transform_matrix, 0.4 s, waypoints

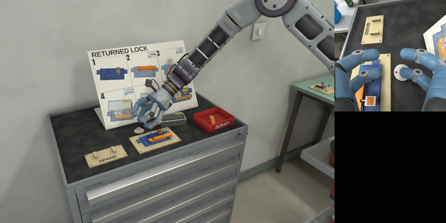R 776 -478 57, 81 8 -59, 1 -99 -11, 31, tips 18 -24 131, 18 23 131, -18 24 131, -18 -23 130. Base. Camera 1058 247 525, -42 -77 -48, -88 48 1
matrix: 0.592 0.010 0.806 0.776 -0.086 -0.993 0.076 -0.478 0.802 -0.114 -0.587 0.057; gripper: 0.031; thumb: 0.018 -0.024 0.131; index: 0.018 0.023 0.131; middle: -0.018 0.024 0.131; ring: -0.018 -0.023 0.130
base: 0.000 0.000 0.000

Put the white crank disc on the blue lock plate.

matrix: 0.616 0.008 0.788 0.784 -0.111 -0.989 0.097 -0.501 0.780 -0.147 -0.608 0.038; gripper: 0.032; index: 0.018 0.024 0.131; middle: -0.018 0.023 0.131; ring: -0.018 -0.023 0.131
